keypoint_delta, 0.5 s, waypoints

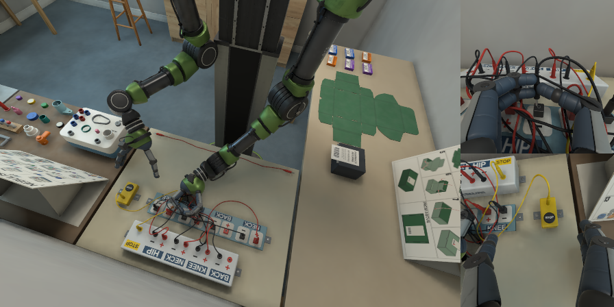R -296 706 355, -15 80 -57, -96 2 28, 126, tips 0 -75 145, 12 74 147, -12 74 147. L -118 741 198, -21 2 -98, -98 7 21, 0, tips 0 8 127, 12 -9 131, -12 -9 131. Base. Camera 810, 5 85 52, 100 -6 0

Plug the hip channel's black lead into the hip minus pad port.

R499500500501500500501501500t500500500i500500499m500500500 L495514497496481502495478502t500484487i500518488m500518488 B500500500
